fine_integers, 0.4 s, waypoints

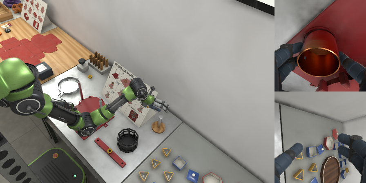R 626 -540 310, 41 -73 -55, -6 -62 78, 60, tips 0 -39 146, 12 38 147, -12 38 147. L 326 -76 49, 12 -20 -97, 75 66 -5, 50, tips 0 33 145, 12 -35 147, -12 -32 146. Base. Camera -66 -857 1291, 53 39 -75, 65 -76 6
62612,-54010,30965,21897,1558,5024,5969,0,-3900,14562,1152,3779,14651,-1151,3778,14651,32636,-7552,4878,12021,26871,-2027,4962,0,3327,14459,1151,-3476,14656,-1152,-3213,14634,0,0,0

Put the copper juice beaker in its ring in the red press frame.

62606,-54002,30977,21890,1562,5017,6015,0,-3953,14498,1151,3850,14641,-1151,3850,14641,32606,-7557,3928,12013,26867,-2032,3511,0,1565,14026,1152,-1880,14338,-1151,-1779,14328,13,16,5
